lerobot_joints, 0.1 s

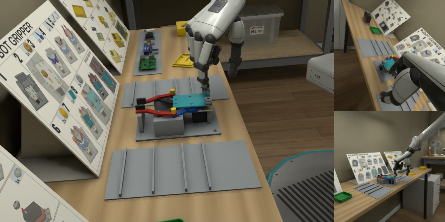R joints 11 -6 133 35 29 -71, 534 -15 882, 1 -2 -100, 95 30 1, 48, tips 21 18 176, 22 112 178, 9 62 105, -14 57 94, -30 55 84. Torso joints 411. Camera 914 695 1255, -28 -82 -50, -93 36 -9
{"j1.pos": 11.5, "j2.pos": -5.7, "j3.pos": 132.5, "j4.pos": 34.7, "j5.pos": 28.8, "j6.pos": -70.9, "grip.pos": 35, "thumb_x.pos": 21.4, "thumb_y.pos": 18.1, "thumb_z.pos": 176.3, "index_x.pos": 21.8, "index_y.pos": 112.3, "index_z.pos": 178.2, "middle_x.pos": 9.0, "middle_y.pos": 61.6, "middle_z.pos": 105.1, "ring_x.pos": -13.9, "ring_y.pos": 57.1, "ring_z.pos": 93.9, "little_x.pos": -30.2, "little_y.pos": 55.4, "little_z.pos": 84.4, "t1.pos": 410.9}

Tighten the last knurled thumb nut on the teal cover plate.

{"j1.pos": 11.3, "j2.pos": -5.5, "j3.pos": 132.4, "j4.pos": 35.2, "j5.pos": 29.6, "j6.pos": -72.2, "grip.pos": 36, "thumb_x.pos": 22.2, "thumb_y.pos": 17.3, "thumb_z.pos": 176.3, "index_x.pos": 24.8, "index_y.pos": 114.3, "index_z.pos": 178.2, "middle_x.pos": 8.7, "middle_y.pos": 61.7, "middle_z.pos": 104.8, "ring_x.pos": -13.9, "ring_y.pos": 57.0, "ring_z.pos": 93.3, "little_x.pos": -29.9, "little_y.pos": 55.3, "little_z.pos": 84.4, "t1.pos": 410.9}
